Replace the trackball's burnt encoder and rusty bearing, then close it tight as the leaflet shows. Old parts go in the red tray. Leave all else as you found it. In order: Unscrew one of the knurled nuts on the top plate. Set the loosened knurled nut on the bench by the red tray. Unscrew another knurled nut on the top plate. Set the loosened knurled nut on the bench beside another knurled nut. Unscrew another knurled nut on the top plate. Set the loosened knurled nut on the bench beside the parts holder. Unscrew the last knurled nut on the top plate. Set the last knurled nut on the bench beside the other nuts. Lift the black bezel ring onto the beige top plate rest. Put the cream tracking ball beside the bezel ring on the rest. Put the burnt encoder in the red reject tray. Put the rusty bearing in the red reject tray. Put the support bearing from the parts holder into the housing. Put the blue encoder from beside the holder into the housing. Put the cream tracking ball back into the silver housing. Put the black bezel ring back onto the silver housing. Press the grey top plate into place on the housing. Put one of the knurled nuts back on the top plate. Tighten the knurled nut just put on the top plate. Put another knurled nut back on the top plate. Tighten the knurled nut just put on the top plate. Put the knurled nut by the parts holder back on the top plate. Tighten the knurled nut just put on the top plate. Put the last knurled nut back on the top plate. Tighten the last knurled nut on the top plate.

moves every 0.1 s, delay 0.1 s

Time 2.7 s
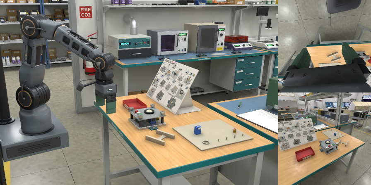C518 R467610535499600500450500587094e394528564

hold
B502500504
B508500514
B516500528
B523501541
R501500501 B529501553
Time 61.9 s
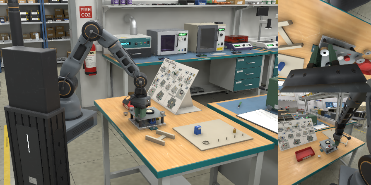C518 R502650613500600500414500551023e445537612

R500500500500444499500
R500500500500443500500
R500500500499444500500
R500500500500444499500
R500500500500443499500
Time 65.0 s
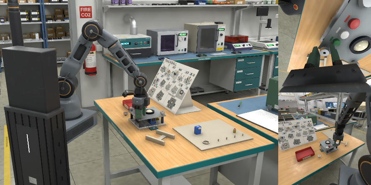C518 R502650613500600500551500586032e445537612

R500500500500558500500
R500500500500556500500
R500500500501557500500
R500500500501553500483
R500500500500533500500
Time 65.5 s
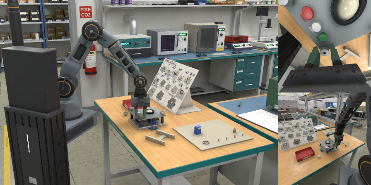C518 R502650613500600500600500497032e445537612

R500500500500512500500
R500500500500502500500
hold
R500500500
R500500500500496500500
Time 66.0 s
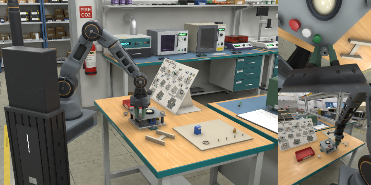C518 R502650613500600500595500467024e445537612

R500500500500476500500
R500500500500455500500
R500499500500445500500
R500499500499443500500
R500499500499443500500
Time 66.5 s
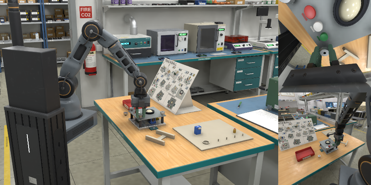C518 R502650613500600500597500523023e445537612

R500499500500443500500
R500499500500444500500
R500499500499442500500
R500498500499443500500
R500498500500443500500
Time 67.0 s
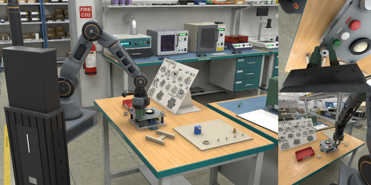C518 R502650613499600500527500596023e445537612

R500498500500443499500
R500498500499443499500
R500498500499443500500
R500497500499443500500
R500497500500443500500
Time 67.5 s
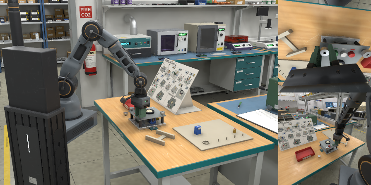C518 R502650613500600500429500570023e445537612

R500497500500443499500
R500497500499443499500
R500497500499443500500
R500497500500443500500
R500497500500443499500
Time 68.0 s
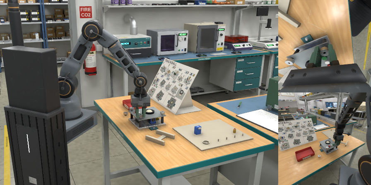C518 R502650613500600500402500482023e445537612

R500496500500443499500
R500496500500447500500
R500496500500467500500
R500500500500488500500
hold
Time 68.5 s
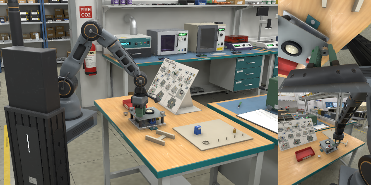C518 R502648613500600500464500407023e444536612

hold
R498487502500502500500
R496475506500507500500
R487476519500524500500
R479486533500542500500
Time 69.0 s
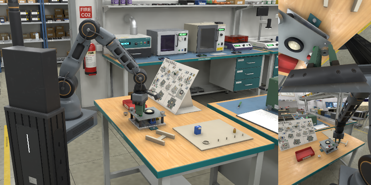C518 R501643614500600500462500407023e440534612

R474496541500551500500
R472502543501555501500
R473505543501555501500
R473506542501554500500
R473506542501554500500
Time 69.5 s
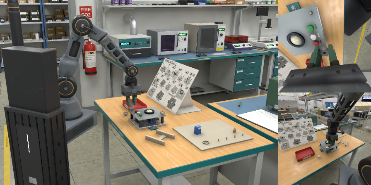C518 R488641635500600499403500474023e430531618

R473506542501554501500
R473508542501553501500
R474510542501553500500
R477514537501547500500
R481518530501537501500
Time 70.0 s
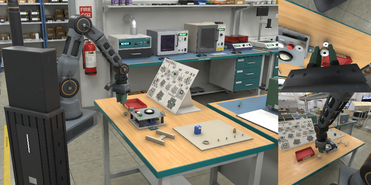C518 R473645657500600499426501568023e427531625

R487521522501527501500
R491523515501519500500
R494525510501513500500
R496525506501508500500
R498524504500505500500
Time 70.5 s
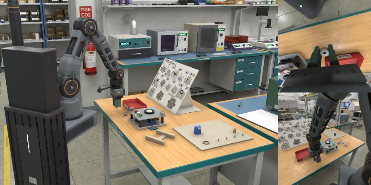C518 R466656668500600500466500594023e433535636

R499523502500502500515
R500516500
R500507499
hold
hold
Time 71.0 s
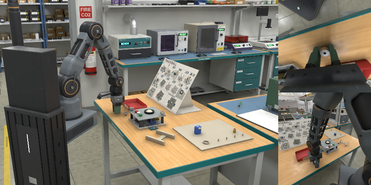C518 R466666669500600500470500595033e438540642

hold
hold
hold
R500487500
R502473499500502500500
R508463495500510500500
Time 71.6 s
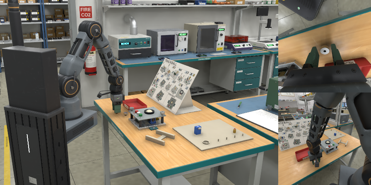C518 R466662669500600500470500595038e437539641

R516461489500519500497
R529468481500533500500
R541478474500546500500
R548486470500553500500
R549490468499555500500
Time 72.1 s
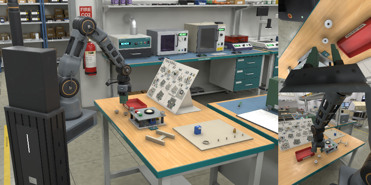C518 R480646660500600501527499596035e432533629

R548491468499555500500
R549492469500555500500
R548492469500555500500
R549492468500556500500
R549492468499555499500
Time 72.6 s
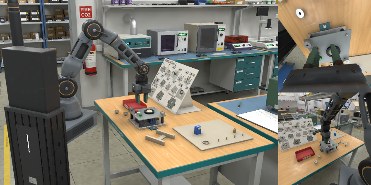C518 R506641643499600501597501525035e443537623

R548493469499554499500
R546498471500552500500
R542505473500548500500
R528515482500532499500
R513521492499515499500
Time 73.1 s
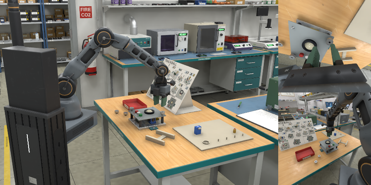C518 R530640627499600501577501437035e457545618

R504516498499505500500
hold
R500501500500500499500
hold
hold
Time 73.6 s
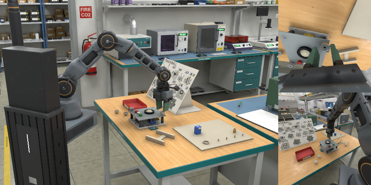C518 R532645626500600500572500431035e461549618

R501508500
R501515501500500500480
R501512501
hold
R500500500
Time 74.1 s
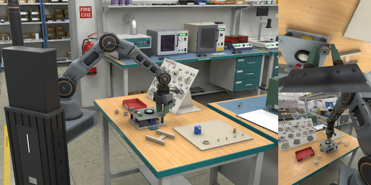C518 R532650627500600500572500431035e463551618

hold
hold
hold
hold
R500500500500496500500
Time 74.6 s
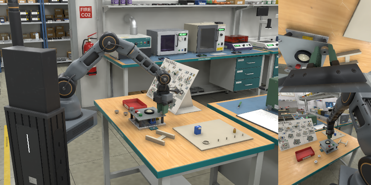C518 R532650627500600500572500431023e463551618

R500500500500476500500
R500500500500454500500
R500500500500443500500
R500500500500442500500
R500500499500442500500
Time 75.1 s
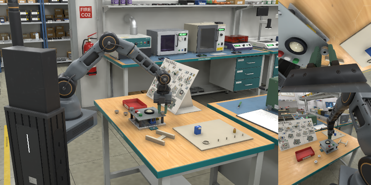C518 R532650627500600500600500492023e463551618

R500500499499442500500
R501500499499442500500
R501500500500441500500
R501500500500442500500
R501500500500441499500
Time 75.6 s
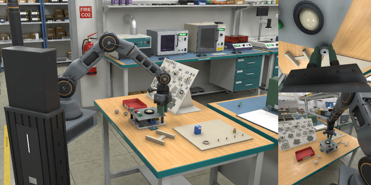C518 R532650627499600500553500584023e463551618

R501500500500441499500
R501500500499442499500
R501500500499442499500
R501500500499442500500
R501500501499442500500
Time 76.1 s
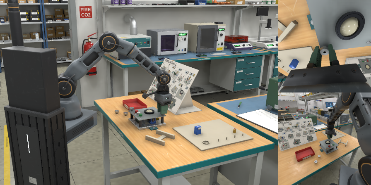C518 R532650626500600500449500586023e463551618

R501500501500442499500
R501500501500441499500
R501500501500441499500
R501500501499441499500
R501500501499442499500
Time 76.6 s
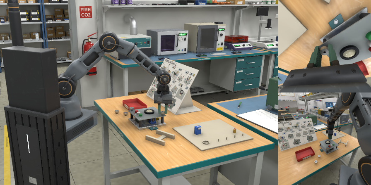C518 R532650626500600500400500494023e463551618

R500500501500442499500
R500500501500442500500
R500501501500442500500
R500501501500446500510
R500501501500466500509
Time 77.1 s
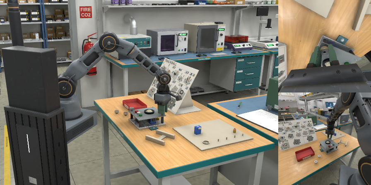C518 R532649626500600500458500409023e463551618

hold
hold
hold
R500499500500500500500
hold
hold
